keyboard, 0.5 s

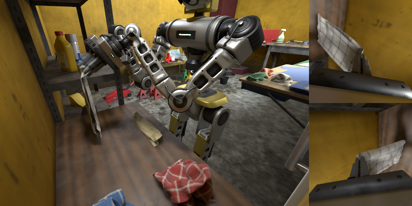R -304 136 610, -68 56 -48, 44 83 34, 4. L -243 140 522, -79 54 -29, -44 -82 -36, 3. Base. Camera 1269, -1 46 89, 100 2 0

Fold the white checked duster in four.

R> a2 f1 w4 k2 e1 l2 x4 L> a4 r2 w3 k1 q2 l1 x3
